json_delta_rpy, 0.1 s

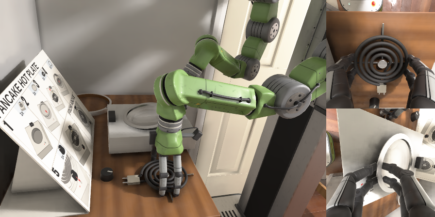R 456 -40 940, 49 11 -86, 86 8 50, 3, tips 19 -11 145, 18 8 146, -18 11 146, -18 -8 145. L 518 194 866, -1 1 -100, 3 100 1, 114, tips 19 67 148, 18 -64 148, -18 -63 148, -18 63 148. Base. Camera 683 671 1315, -26 -86 -44, -97 24 10

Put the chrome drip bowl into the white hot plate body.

{"right": {"position": {"x": -0.6, "y": -0.2, "z": 1.0}, "grip": 0.14, "thumb": {"thumb_x": 0.0, "thumb_y": -6.0, "thumb_z": 0.8}, "index": {"index_x": 0.0, "index_y": 7.4, "index_z": 0.6}, "middle": {"middle_x": 0.0, "middle_y": 6.4, "middle_z": 0.7}, "ring": {"ring_x": 0.0, "ring_y": -7.8, "ring_z": 0.8}}, "left": {"grip": 0.79}}
